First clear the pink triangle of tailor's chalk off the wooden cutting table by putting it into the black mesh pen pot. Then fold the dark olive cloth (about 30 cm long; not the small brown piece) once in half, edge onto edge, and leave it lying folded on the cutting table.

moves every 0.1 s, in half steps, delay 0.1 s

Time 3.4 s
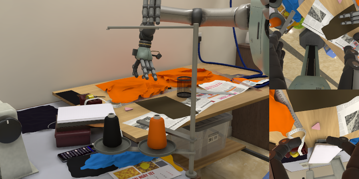C516 R503600626486597482549491413048t500466630i523602630m500531630r477602630e577530672 L517524566501600500516500599126t500576645i523426647m500426647r477426647e571455509

R450568451519484480500e408476362
R463568464514490488500e436492382
R478560481507494495500e465508420
R490550488502498498500e480514453 Le499502504
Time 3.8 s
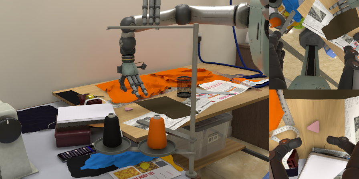C516 R491615616502600495558495419048t500466629i523601630m500532631r477601630e557525644 L517524566501600500516500599126t500576645i523426647m500426647r477426647e571455509

R499540494e489512474
R500524498
R500510498r500502498
hold
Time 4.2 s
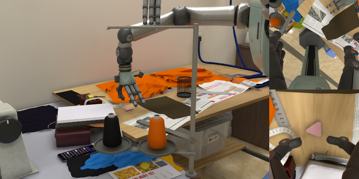C516 R489623615503600496559495419048t500466629i523601630m500532631r477601631e554527638 L517524566501600500516500599126t500576645i523426647m500426647r477426647e571454509

hold
hold
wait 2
R504496499
R506496499 L505498497
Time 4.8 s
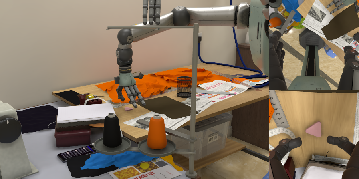C516 R489624614503600496559495419048t500466629i523601630m500532631r477601631e554527638 L517524566501600500516500599126t500576645i523426647m500426647r477426647e571454509

hold
hold
hold
hold
R504504499
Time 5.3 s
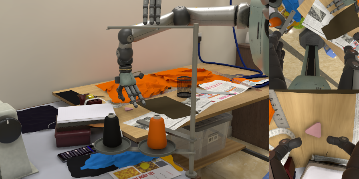C516 R490624615503600496559495419048t500466629i523601630m500532631r477601631e554527639 L517524566501600500516500599126t500576645i523426647m500426647r477426647e571454508

R504508499
R504510501
R504510501
R504510499
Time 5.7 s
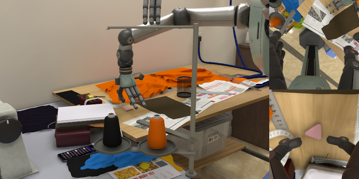C516 R490626615503600496559495419048t500466629i523601630m500532631r477601631e554528638 L517524566501600500516500599126t500576645i523426647m500426647r477426647e571454508

R504508499
R502508500
R502510500
R502510498
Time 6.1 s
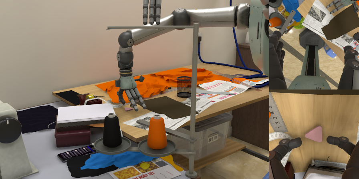C516 R490629615503600496559495419048t500466629i523601630m500532631r477601631e554530638 L517524566501600500516500599126t500576645i523426647m500426647r477426647e571454508

R502510498
R502508498
R504508499
R504510499
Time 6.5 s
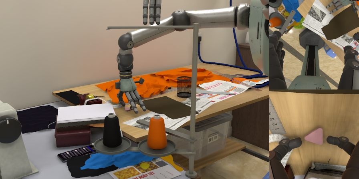C516 R490631615503600496559495419048t500466629i523601630m500532631r477601631e554531638 L517524566501600500516500599126t500576645i523426647m500426647r477426647e571454508

R502510498
R502510498
R502510500
R502496498
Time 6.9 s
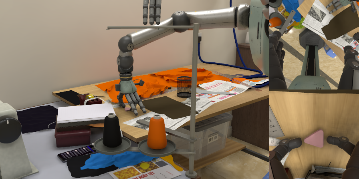C516 R490633615503600496559495419047t500467628i523601630m500532631r477601631e554533637 L517524566501600500516500599126t500576645i523426647m500426647r477426647e571454508

hold
Ri500502498
hold
hold
hold
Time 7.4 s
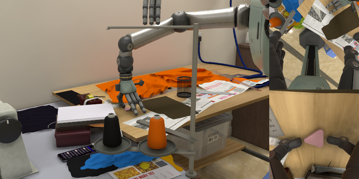C516 R490633615503600496559495419048t500466629i523601631m500532631r477601631e554533637 L517524566501600500516500599126t500576645i523426647m500426647r477426647e571454508

R504498501t500501500i500502498m500498500r500502498
Rt500504500m500495500
hold
Ri500502498m500495500r500502498
Rt500505500m500495500
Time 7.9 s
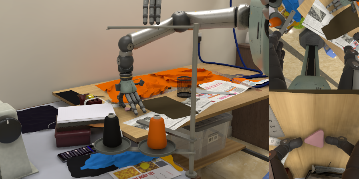C516 R490633615503600496559495419042t500469629i523601631m500528631r477600631e554533637 L517524566501600500516500599126t500576645i523426647m500426647r477426647e571454508

Rt500506500m500495500
Rm500495500
Rt500500499i500502498m500497499
Rt500501499i500499500m500494497r500500499
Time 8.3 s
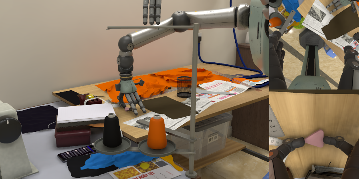C516 R490633615503600496559495419035t500473629i523600632m500525631r477600632e554533637 L517524566501600500516500599126t500576645i523426647m500426647r477426647e571454508

Rt500503498i500496503m500492496r500496503
R502496498t500503499i500494504m500494498r500494505
R502490498t500504499
R502482498
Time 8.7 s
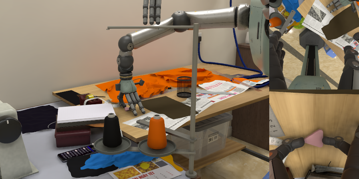C516 R490633615503600496559495419034t500472629i523591638m500523630r477593637e554532637 L517524566501600500516500599126t500576645i523426647m500426647r477426647e571454508

R504474499t500505499i500502499m500493498r500499500
R504466499t500505498i500502499m500492497r500498501
R502458498t500505498i500501499r500497502
R502454498r500493504e498472500
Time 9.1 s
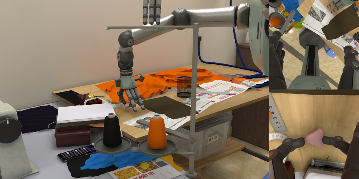C516 R490627615503600496559495419033t500473629i523590640m500523631r477591638e554530639 L517524566501600500516500599126t500576645i523426647m500426647r477426647e571454508

R504454499e498464502
R502460500i500496502e498470498
R502476498i500495503r500495503
Ri500494503r500495503
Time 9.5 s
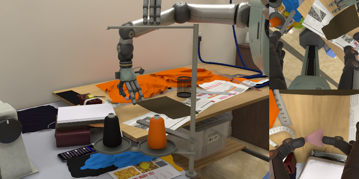C516 R490618615503600496559495419033t500473629i523587641m500523631r477585642e555523640 L517524566501600500516500599126t500576645i523426647m500426647r477426647e571454508

hold
Rt500505498i500496502r500498501
R504492501i500496502
R506470501e502474500
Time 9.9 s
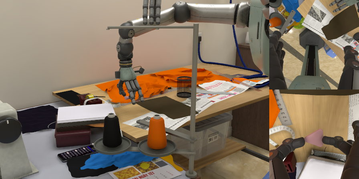C516 R490618615503600496559495419033t500473629i523582643m500523631r477580645e555522640 L517524566501600500516500599126t500576645i523426647m500426647r477426647e571454508

R511446506e509456511
R528424518e524438534
R550420531502502502500e537432554
R570440546i500498500
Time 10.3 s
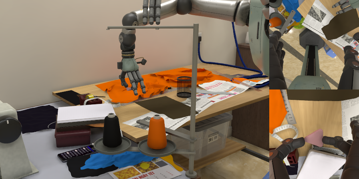C516 R496604619502600497558496419033t500473629i523579645m500523631r477580645e561509648 L517524565501600500516500599126t500576645i523426647m500426647r477426647e571454508

R583466556500502500500
R588486563
R588496563502502500500e567478572
R590498561e573476567
